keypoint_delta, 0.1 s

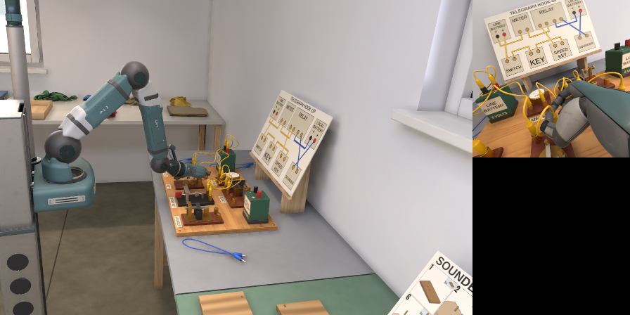R -99 680 1685, 21 53 82, 97 -1 -24, 0, tips 21 38 105, 20 51 107, 7 44 67. Base. Camera 755, 2 33 94, 100 -7 0

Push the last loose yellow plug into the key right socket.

R497507498495500502504500500t499514492i502488492m500500500 B500500500
